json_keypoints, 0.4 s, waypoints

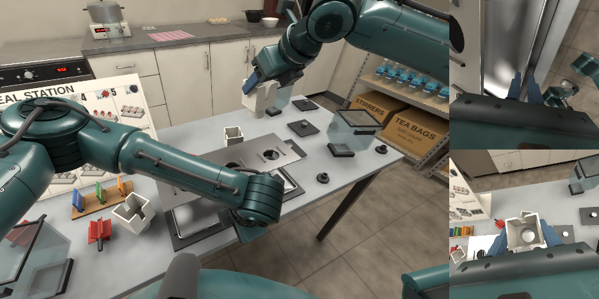R 534 -177 292, 61 23 -76, 36 -93 1, 61. L 341 -74 51, 40 11 -91, -87 -25 -41, 14. Base. Camera 112 -15 483, 73 -13 -67, -18 -98 0
{"right": {"points": [460.6, -204.6, 383.0, 519.3, -138.9, 291.9, 548.7, -214.8, 292.5]}, "left": {"points": [293.4, -86.5, 160.1, 326.3, -78.0, 43.7, 356.4, -69.3, 58.0]}, "base": [0.0, 0.0, 0.000]}

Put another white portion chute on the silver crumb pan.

{"right": {"points": [406.7, -238.8, 299.1, 473.4, -181.2, 209.0, 494.3, -255.3, 210.1]}, "left": {"points": [274.6, 7.6, 248.5, 290.2, 7.4, 128.2, 318.8, 24.4, 136.9]}, "base": [-0.1, 0.0, 0.000]}
